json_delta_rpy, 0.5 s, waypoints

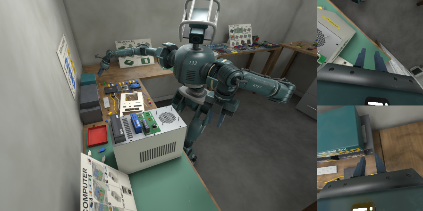R 390 -716 130, 56 -19 -81, -33 -94 0, 28. L 400 390 326, 0 0 -100, -14 99 0, 27. Base. Camera 892 563 759, -56 -57 -60, -72 69 2

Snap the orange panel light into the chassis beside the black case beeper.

{"right": {"position": {"x": 0.6, "y": -22.6, "z": -60.1}, "rotation": {"roll": 0.0, "pitch": -0.5, "yaw": -1.9}}, "left": {"position": {"x": 0.1, "y": -0.1, "z": 0.0}, "rotation": {"roll": 0.1, "pitch": -0.2, "yaw": 0.4}}, "base": {"forward": 0.0, "left": 0.1, "turn_left": 0.0}}
